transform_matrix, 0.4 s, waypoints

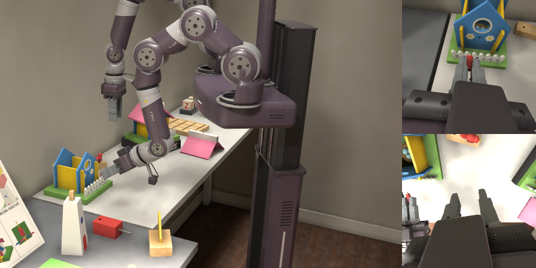R 409 -181 223, 0 -1 -100, -35 -94 1, 34. L 438 29 97, 74 -36 -56, -51 -85 -13, 10. Base. Camera 397 1406 734, -17 -92 -34, -98 17 4
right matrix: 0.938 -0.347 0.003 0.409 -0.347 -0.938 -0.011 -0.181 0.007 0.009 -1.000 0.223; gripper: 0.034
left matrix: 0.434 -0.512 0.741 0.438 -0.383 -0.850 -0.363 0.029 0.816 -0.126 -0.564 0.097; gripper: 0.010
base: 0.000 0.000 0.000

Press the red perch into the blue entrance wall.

right matrix: 0.893 -0.450 0.004 0.478 -0.450 -0.893 -0.001 -0.099 0.004 -0.001 -1.000 0.193
left matrix: 0.432 -0.520 0.737 0.457 -0.257 -0.854 -0.452 0.004 0.865 0.005 -0.502 0.072; gripper: 0.000
